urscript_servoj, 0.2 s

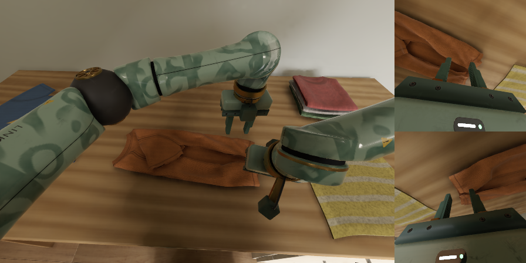R joints 121 37 -116 144 -141 91 -86, 397 -140 873, 36 -1 -93, 17 98 6, 42. L joints 98 -7 -82 68 122 -119 -60, 512 -94 891, -1 1 -100, 9 -100 -1, 42. Torso joints 221. Base. Head 3 50. Camera 196 4 1250, 64 3 -77, 5 -100 0
servoj([2.1198, 0.6395, -2.0221, 2.5074, -2.4666, 1.5952, -1.5019]) # right
rq_move(158) # right
servoj([1.7118, -0.1260, -1.4317, 1.1880, 2.1350, -2.0743, -1.0517]) # left
rq_move(158) # left
set_torso([0.221])
set_base([0.000, 0.000, 0.0000])
set_head([0.0539, 0.8714])

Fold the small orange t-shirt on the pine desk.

servoj([2.1161, 0.6266, -2.0464, 2.5081, -2.4954, 1.5780, -1.5347]) # right
servoj([1.6761, -0.2018, -1.4095, 1.0929, 2.0654, -2.0620, -1.1903]) # left
set_base([0.000, 0.000, -0.0001])
set_head([0.0535, 0.8729])
